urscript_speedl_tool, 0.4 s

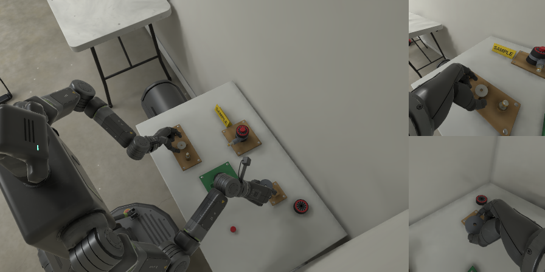R 211 1237 440, 31 82 48, 85 -1 -53, 30, tips 15 16 124, 15 79 125, 6 44 69, -10 40 61, -21 39 55. L -134 1268 646, 59 81 -4, -7 0 -100, 37, tips 15 -11 125, 15 -83 126, 7 -44 74, -10 -40 66, -21 -39 60. Base. Camera 1303, -2 88 47, 100 2 0

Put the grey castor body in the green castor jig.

speedl(in_tool([-0.020, -0.203, -0.088, 0.01, 0.02, 0.01]), a=5) # right
rq_move(214) # right
set_thumb([0.000, 0.000, 0.000]) # right
set_index([0.000, 0.000, 0.000]) # right
set_middle([0.000, 0.000, -0.010]) # right
set_ring([0.000, 0.001, -0.007]) # right
set_little([-0.001, 0.002, -0.004]) # right
speedl(in_tool([-0.001, 0.000, -0.001, 0.00, 0.00, 0.00]), a=5) # left
rq_move(157) # left
set_thumb([0.000, 0.000, 0.000]) # left
set_index([0.000, 0.000, 0.000]) # left
set_middle([0.000, 0.000, 0.000]) # left
set_ring([0.000, 0.000, 0.000]) # left
set_little([0.000, 0.000, 0.000]) # left
set_base([0.000, 0.000, 0.000])
